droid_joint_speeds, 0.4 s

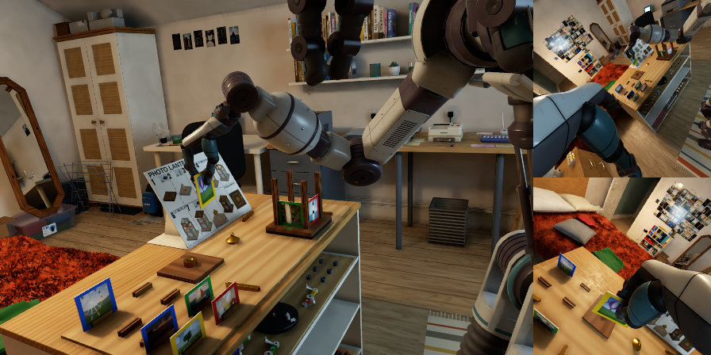R joints 37 35 -20 119 23 -98 39, 652 -259 299, 2 0 -100, 98 -17 2, 0, tips 21 48 152, 33 65 154, 9 66 153. L joints 90 127 -56 135 132 -72 -33, 247 454 571, 0 0 -100, -71 70 0, 119, tips 22 14 152, 30 -130 154, 6 -130 154. Torso joints 558. Base. Camera 294 758 568, 17 -95 -25, -98 -16 -8

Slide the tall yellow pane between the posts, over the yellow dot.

[-0.53, 0.50, 0.58, 0.09, 0.82, 0.58, -0.72, 1.00, 0.000, 0.000, 0.000, 0.000, 0.000, 0.000, 0.000, 0.000, 0.000, 0.00, 0.00, 0.00, 0.00, 0.00, 0.00, 0.00, 0.00, 0.000, 0.000, 0.000, 0.000, 0.000, 0.000, 0.000, 0.000, 0.000, 0.000, 0.000, 0.000, 0.000]
